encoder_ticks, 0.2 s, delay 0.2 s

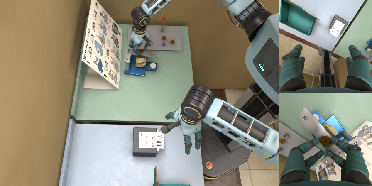R joints -42 106 11 90 -76 58 169, 410 -512 144, 0 0 -100, 97 25 0, 29, tips 18 -22 131, 19 23 131, -19 11 128, -19 -12 128. L joints 109 13 -94 70 -73 96 -33, 520 32 386, 0 0 -100, 0 -100 0, 112, tips 19 66 131, 19 -66 131, -19 -66 131, -19 66 131. Torso joints 852. Camera 774 197 1139, -22 -42 -88, -90 43 2
1573,3249,2168,3073,1178,2713,3971,29,18,-22,131,19,23,131,-19,11,128,-19,-12,128,3283,2200,979,2845,1215,3146,1673,112,19,66,131,19,-66,131,-19,-66,131,-19,66,131,852

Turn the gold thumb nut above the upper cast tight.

1520,3271,2216,3059,1193,2712,3581,32,18,-24,130,19,24,131,-19,23,131,-19,-22,131,3283,2200,979,2845,1215,3146,1673,112,19,66,131,19,-66,131,-19,-66,131,-19,66,131,852
